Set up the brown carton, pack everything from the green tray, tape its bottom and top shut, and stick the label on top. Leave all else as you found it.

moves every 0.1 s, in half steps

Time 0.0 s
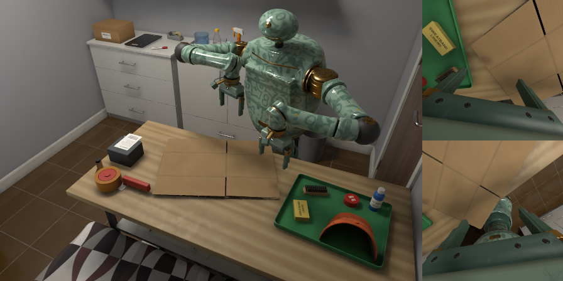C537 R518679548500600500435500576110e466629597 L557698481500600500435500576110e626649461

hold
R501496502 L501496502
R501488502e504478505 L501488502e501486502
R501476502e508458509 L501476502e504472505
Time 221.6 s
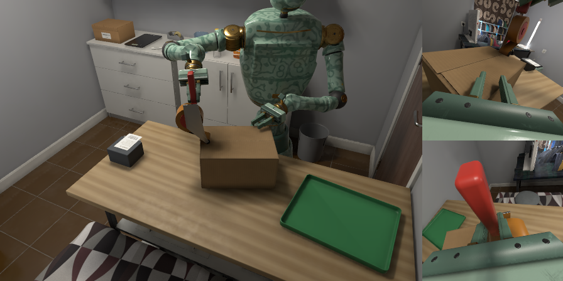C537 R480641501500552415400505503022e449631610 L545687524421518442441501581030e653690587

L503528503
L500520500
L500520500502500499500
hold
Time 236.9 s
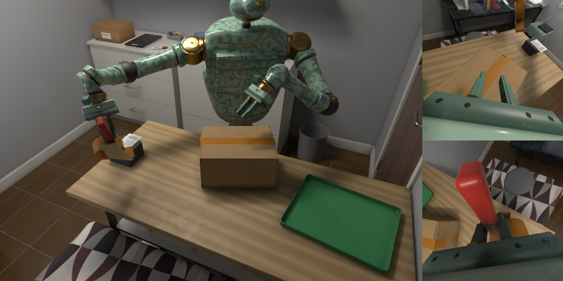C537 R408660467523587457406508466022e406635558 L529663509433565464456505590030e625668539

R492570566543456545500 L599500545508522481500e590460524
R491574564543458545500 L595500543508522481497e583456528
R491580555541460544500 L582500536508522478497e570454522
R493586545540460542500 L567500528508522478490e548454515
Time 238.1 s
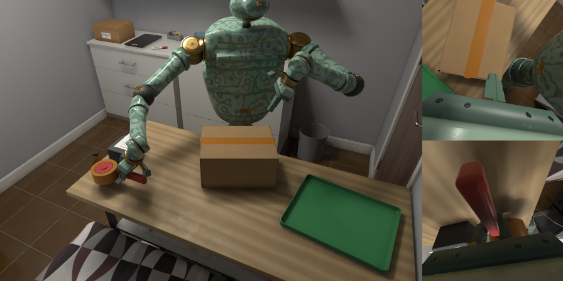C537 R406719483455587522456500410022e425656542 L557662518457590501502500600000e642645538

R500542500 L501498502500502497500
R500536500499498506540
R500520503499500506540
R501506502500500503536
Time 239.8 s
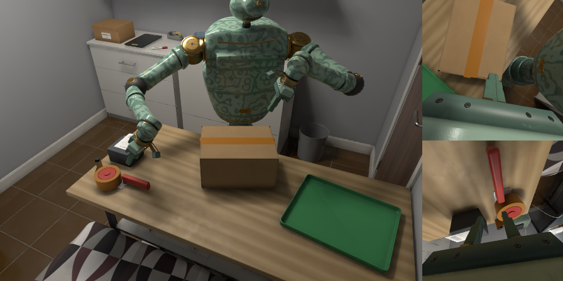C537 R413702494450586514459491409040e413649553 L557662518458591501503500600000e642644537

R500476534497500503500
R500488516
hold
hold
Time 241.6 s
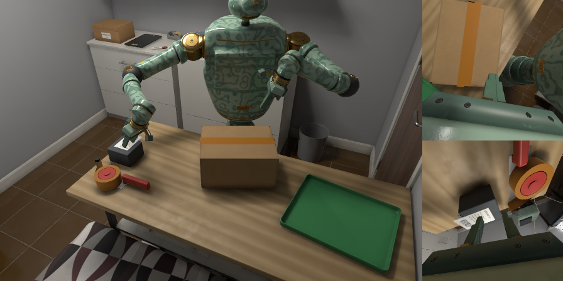C537 R402699520451585518449489415040e407646574 L548662525458591506514500599000e636644535

B463508434
B462508431
B463508433
B467507439
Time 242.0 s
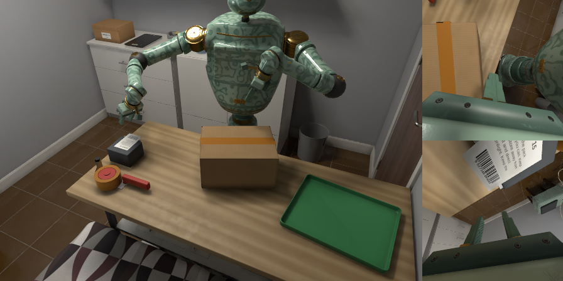C537 R390699566456585528433489427040e406646617 L534662541460591514533500594000e622644533

B473506451
B480504465
B490502482
L500500497
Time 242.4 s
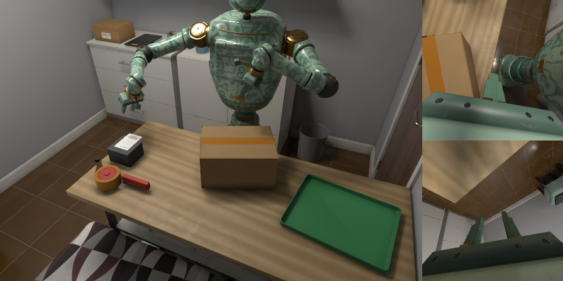C537 R388699586458585531427489433040e409646640 L529662548462591517541500591000e615644532

hold
hold
hold
hold
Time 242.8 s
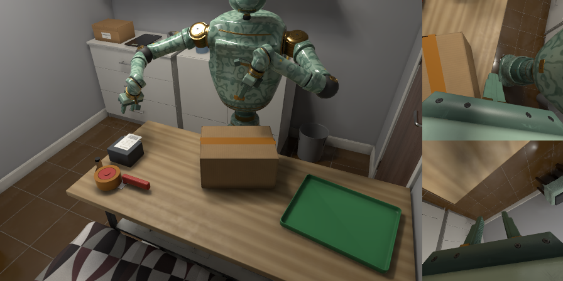C537 R388699585458585531427489433040e408646640 L529662548462591517541500591000e615644532

hold
hold
hold
R497500500499502506500
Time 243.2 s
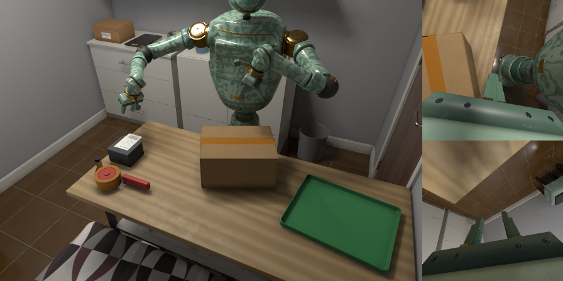C537 R388699585458585531427489433040e408646640 L529662547462591517541500591000e615644532

R493504498497502515500
R488508495494502524500e500500497
R484510490488502533500e501500494
R483508486483502540500e501500494
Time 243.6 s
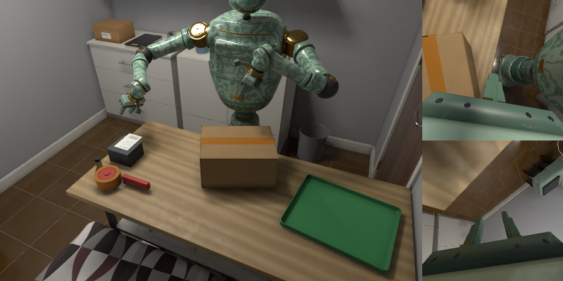C537 R385701583442577527430470435040e409647639 L529662547462591517541500591000e615644532

R485508479479498543500e501500494
R489504471474494547500e501500492
R495502463467488548500e502504493
R504500455460480546500e502504496
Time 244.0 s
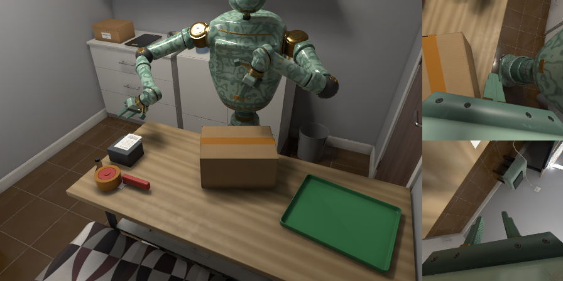C537 R383702576418556508450435442040e409647637 L529662547462591517541500591000e615644532

R516498450455472540500e501500494
R532498448453466531500e501498494
R546498446452460524500e501498494
R560498450454456517500e501498494
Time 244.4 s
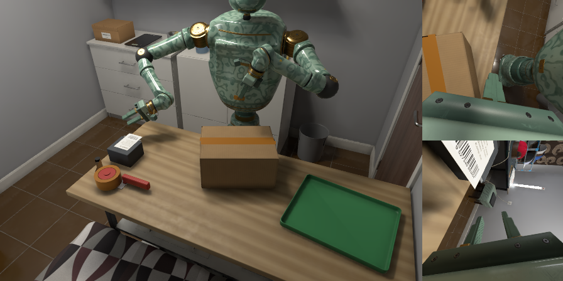C537 R391702565411533469480410461040e409647636 L529662547462591517541500591000e615644532

R571502457459454510500e500500497
R574502464464456501500e500498497
R572504474471458496500e500498497
R567502484475464495500e499498498
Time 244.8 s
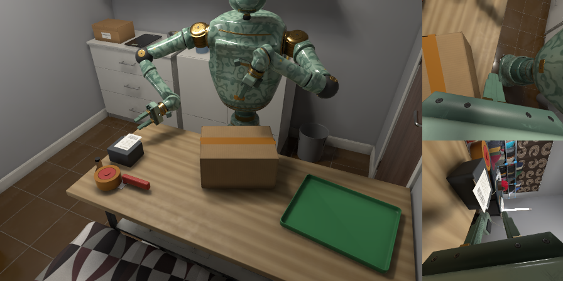C537 R407703558426521436490403480040e409647635 L529662547462591517541500591000e615644532

R558502488482470494500e500498500
R545502494488476495500e500498500
R529502497492484496500
R513500500
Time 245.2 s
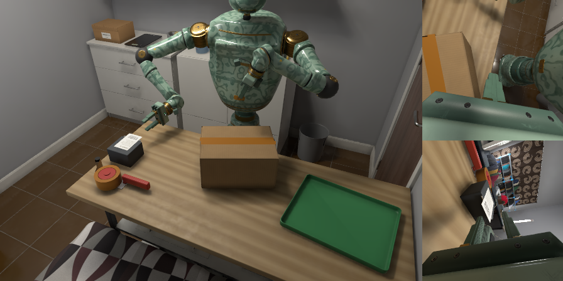C537 R415704556437517424489401487040e409647635 L529662547462591517541500591000e615644532

hold
hold
R492514491
R483528480
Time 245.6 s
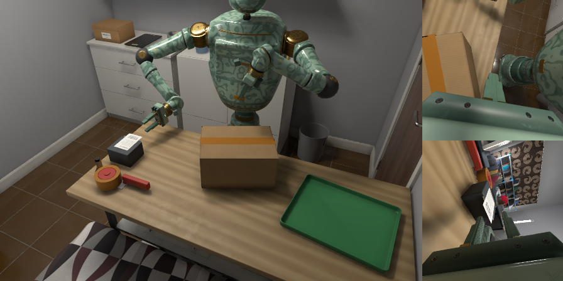C537 R414706555437517424489401487040e410648634 L529662548462591517541500591000e615644532

R475534469
R469530463
R467518460e507498471
R471504465e504490476
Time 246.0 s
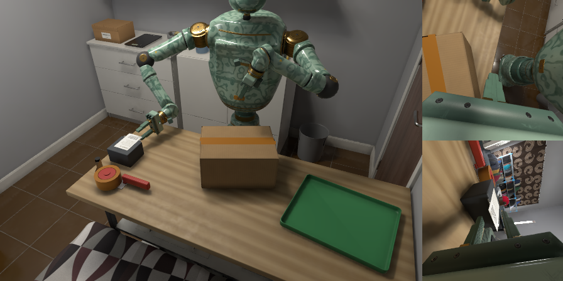C537 R407711547437517424489401487040e411649628 L529662547462591517541500591000e615644532

R482498478502500499500
hold
hold
R501500502500500500480
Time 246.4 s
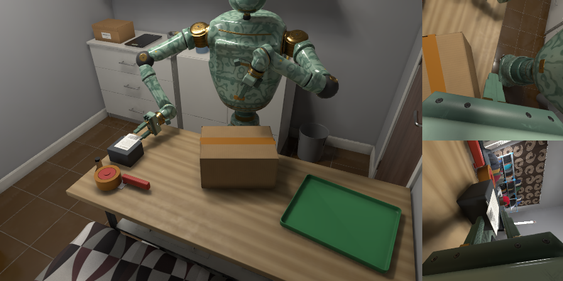C537 R406711545437518424489402486038e412648627 L529662547462591517541500591000e615644532

hold
hold
hold
R500498500500500500480
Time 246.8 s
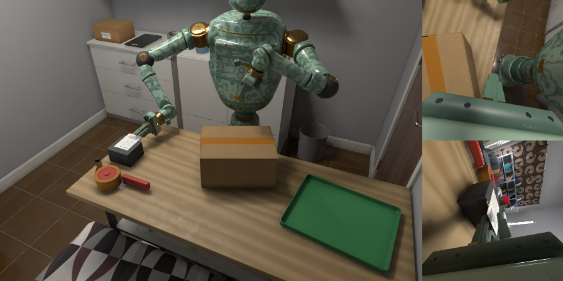C537 R406711545437518424489402486006e412649627 L529662547462591517541500591000e615644532

hold
hold
hold
hold
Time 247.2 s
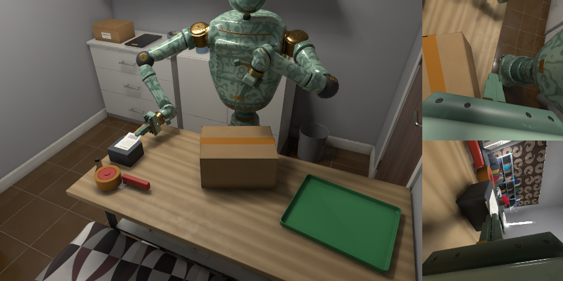C537 R406711545437517424490401487000e412648627 L529662547462591517541500591000e615644532

hold
R503498510
R509492521
R515474534
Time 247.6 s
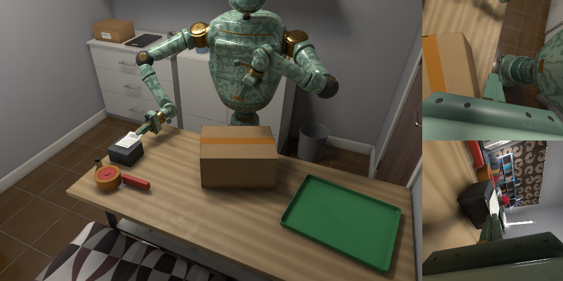C537 R407710548437518424489402486000e411648628 L529662547462591517541500591000e615644532

R518450537
R518424524500496500500 L503500497
R519408505500490500500e481448539 L506500492500496500500
R539416478498474501500 L516502479500490500500
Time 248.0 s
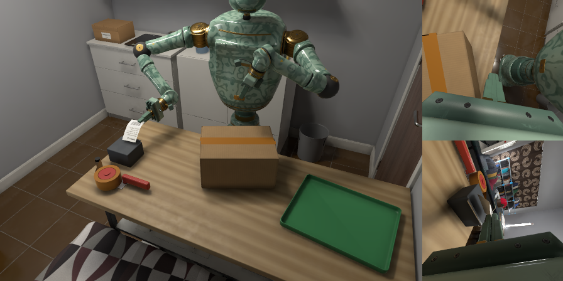C537 R412693551441518421489402485000e407640637 L530662546461591517539500592000e615644533

R562436456498458501500 L526506466500486500500
R576454445498448501500 L531508456500484500500
R582462440500442500500 L533508449500480500500
R587466439500440500500 L535508448500480500500
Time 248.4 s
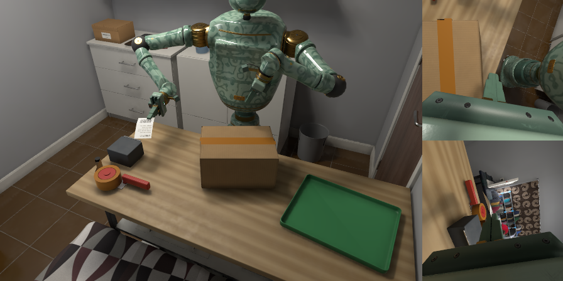C537 R428684539475518405495402483000e406634639 L537664536459591512527500596000e623645535

R590466439500438500500 L536508449500480500500
R589466442498438501500 L535508451500480500500
R589468445498440501500 L533508452500480500500
R584474454500444500500 L525508458500484500500
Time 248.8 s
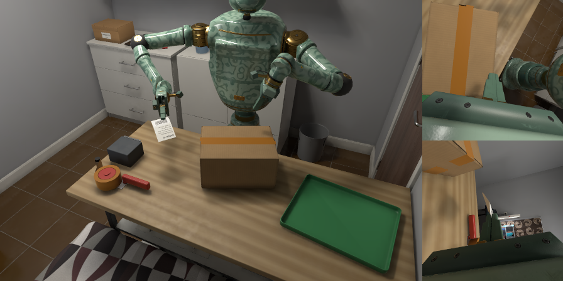C537 R446677527517517403503401484000e406630634 L544666526458591506513499599000e631645538

R580478462500446500500e508500465 L519508463497486500500e512510508
R575484472500450500500e508504465 L511508473497488500500
R566492479501456502500e511498457 L505508481500492500500
R564496483501460502500 L499506483500494500500
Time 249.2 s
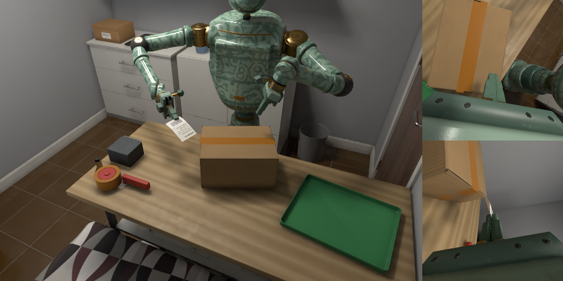C537 R462674521550517415509401486000e408630627 L546668520458591502506500600000e632646540

R575498487500454500500 L490508488500494500500
R590500493500446500500 L481510490500494500500
R597506501501440502500e546468408 L472510495
R597510508503440500500e551488414 L466510500
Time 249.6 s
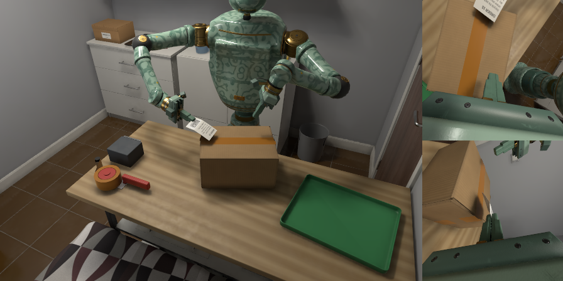C537 R481675520579517442514402490000e415622609 L542670518458591501502500600000e629648538

R591516513503444500500e556500417 L460512502
R585520512500448500500 L456514503
R563530510500464500500 L450520502
R538542508500480500500 L443526503
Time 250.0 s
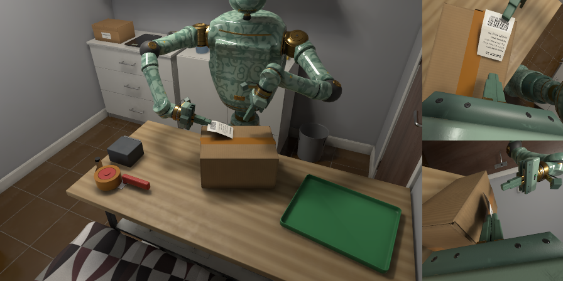C537 R496680522594518470517402495000e427624593 L532674518458591502502499600000e620650536

R517538504 L450522505
R506528501 L465516505
R502514499500500500500 L484506503
L496502501
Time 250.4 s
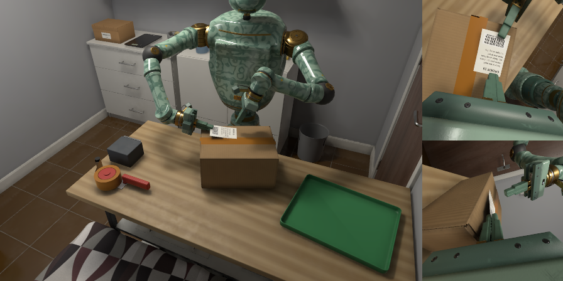C537 R498686522594518472517402495000e430630590 L525677519458591501502500600000e613653535

hold
hold
L490510500
L480526501
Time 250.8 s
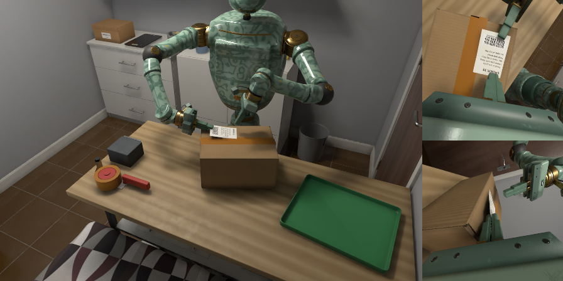C537 R498686522594518472517402495000e430630590 L524679519458591501502499600000e613654535

L472540500
L470546501
L481544502
R501498502 L494534502498500501500e496528514
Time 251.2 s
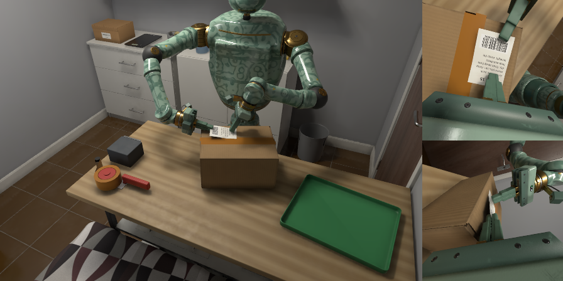C537 R498686522594518472517402495000e430630590 L519688519458591502502499600000e608659537

L501518502
hold
hold
R500498500502500499510
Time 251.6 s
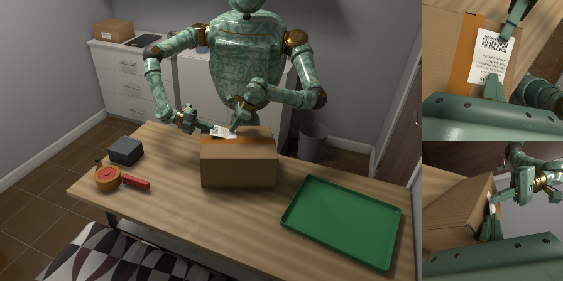C537 R498686522594518472517402496000e430630590 L519688519457590501502500600000e608661537

R500496500502500499512
R500496500
R493494504
R452488517
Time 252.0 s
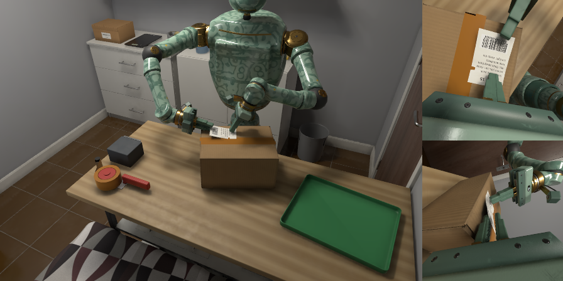C537 R496685523594517472517402495012e429629591 L519688519456590501502500600000e608661537

R407478532
R399464547
R416454552500498500500
R440460544
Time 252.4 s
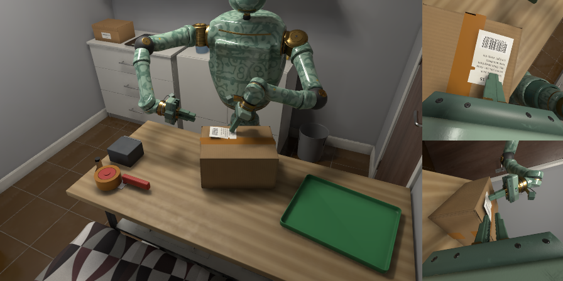C537 R477677532594517471517402495012e419622602 L519688519457590501502500600000e608661537

R465474529
R483486514
hold
hold
hold
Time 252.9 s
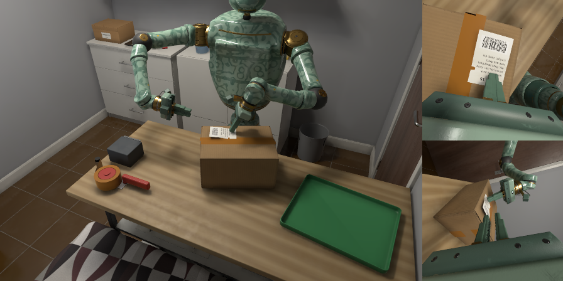C537 R474674535594517472516402495012e416620607 L519688519457590501502500600000e608661537

hold
hold
R500500497
hold
R500500497
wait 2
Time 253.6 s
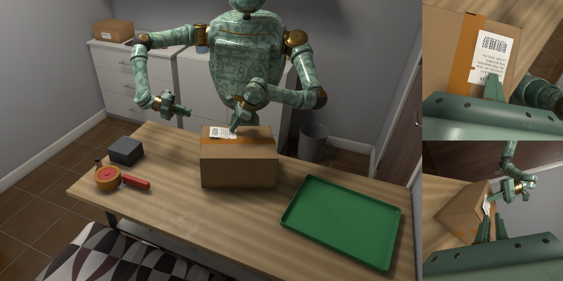C537 R474674535595517472516401495012e417620606 L519688519457590501502500600000e608661537

L500498500
L493482501500500497530
R500500500 L464480501
L441494504
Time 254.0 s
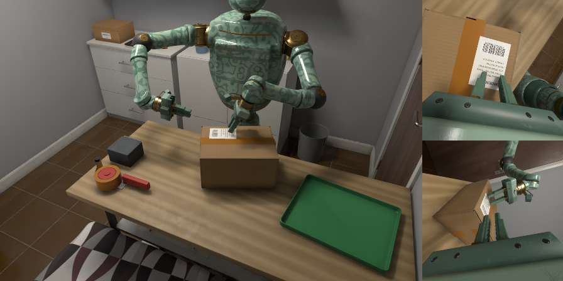C537 R474674535595517472517402495012e417620606 L516686519458591501502500600030e605659536

L453514503
L479524499
L482500500
L466478502
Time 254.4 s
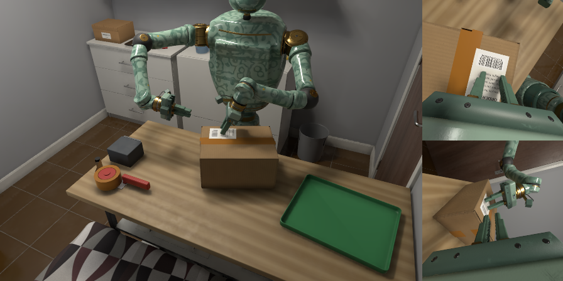C537 R474674535594517472517402495012e417620606 L508688519458591501502500600030e598659536

L456484503
L463504502
L480518501
L496524501
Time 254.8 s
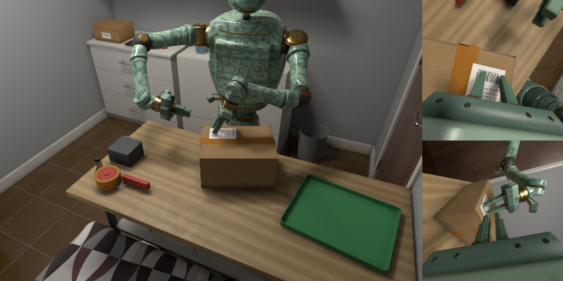C537 R474675535595517472516401495012e417620606 L501688519458591501502500600030e590658536

L501516502
hold
hold
hold
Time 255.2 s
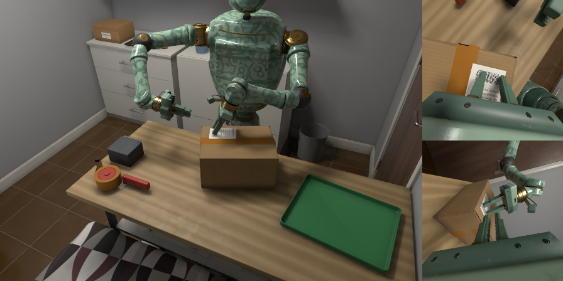C537 R474675535594517472516402495012e417620606 L500688519457590501502500600030e591659536

R500500500500500500540 L501492502
R500498500500500500540 L504470502500500497510e498486494
R500498500498500501540 L522438505
R501498502498500501540 L547420510500500500521
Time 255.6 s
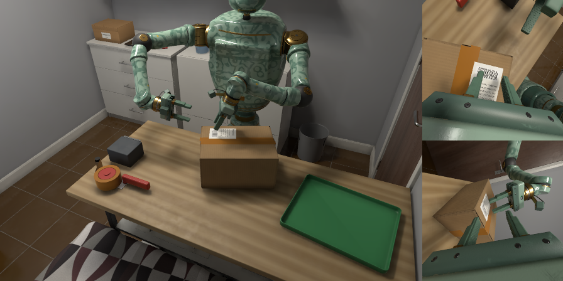C537 R473675535594517472517402495073e417620606 L503680520458591501502500600054e592656534

R501498502500500500540 L578426516
R501500502500500500522 L602440520500500500522
L614448522
L617450525502500499520
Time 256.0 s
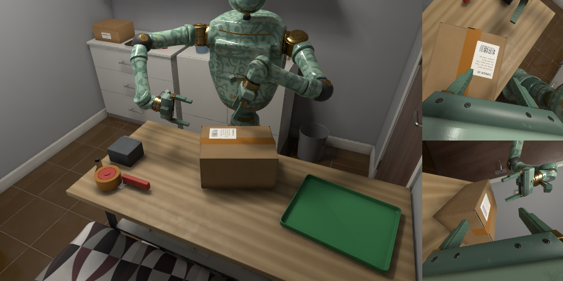C537 R474675535594517472517402495110e417620606 L525666524457590500502501600097e610647532

L614450525e603466518
L603456521503502497507e592470523
L576468517
L550478510
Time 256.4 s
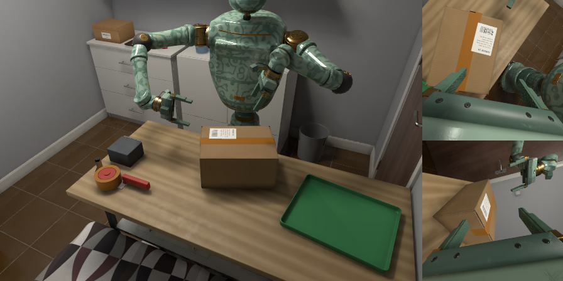C537 R474675535594517472517402495110e417620606 L543658528458591501503500600110e629641536

L524488506
L508496504
L501500502500500500500
hold
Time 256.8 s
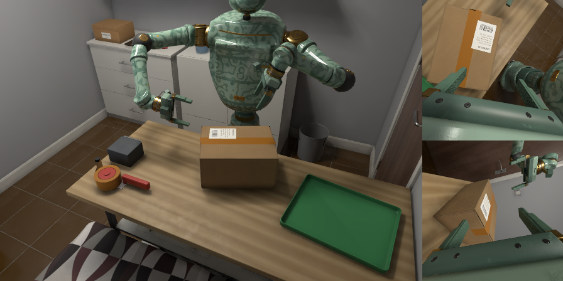C537 R474675535594517472517402495110e417620606 L545657528458591501503500600110e632640538

hold
hold
hold
hold
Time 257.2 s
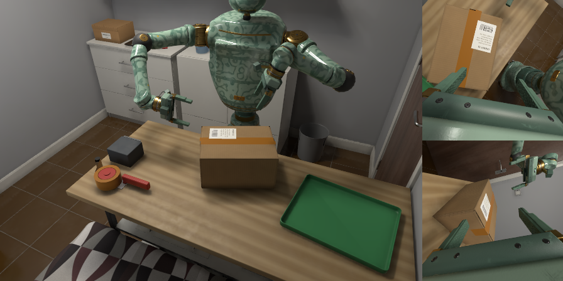C537 R474675535594517472517402495110e417620606 L545657528458591501503500600110e632640538

R501498502
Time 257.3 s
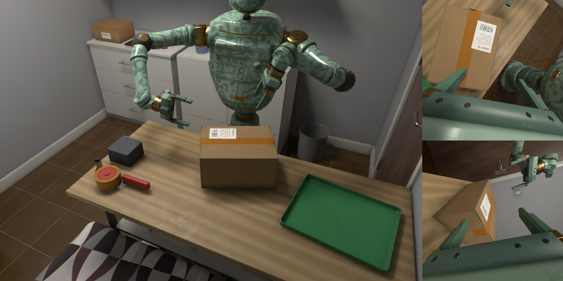C537 R474675535594517472517402495110e417620606 L545657528458591501503500600110e632640538

hold
hold
hold
hold
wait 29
done
